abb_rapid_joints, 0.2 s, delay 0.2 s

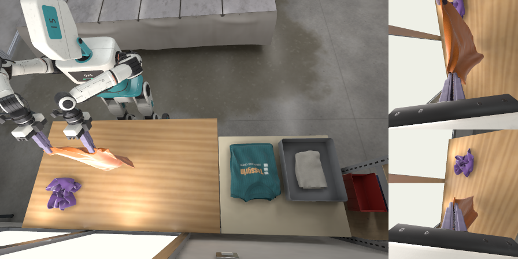R joints 140 10 -119 64 -59 77 137, 598 -70 465, 48 4 -88, -88 2 -48, 3. L joints 135 22 -109 70 -71 83 -45, 598 139 466, 49 0 -87, -87 -1 -49, 4. Torso joints 379. Base. Camera 844 684 1316, -36 -8 -93, 0 100 -8
T_ROB_R: MoveAbsJ [139.5,10.5,-118.7,64.5,-58.7,76.5,136.7], vmax, fine, tool0;
T_ROB_R: g_MoveTo 3.0;
T_ROB_L: MoveAbsJ [135.2,21.6,-109.2,70.2,-71.2,83.0,-44.7], vmax, fine, tool0;
T_ROB_L: g_MoveTo 3.5;
Set_torso [379.2];
Set_base [0.0,0.0,0.0];

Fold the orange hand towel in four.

T_ROB_R: MoveAbsJ [134.9,10.5,-120.7,65.8,-62.0,70.2,138.0], vmax, fine, tool0;
T_ROB_R: g_MoveTo 0.0;
T_ROB_L: MoveAbsJ [130.3,21.5,-110.9,71.2,-75.0,77.3,-43.6], vmax, fine, tool0;
T_ROB_L: g_MoveTo 0.0;
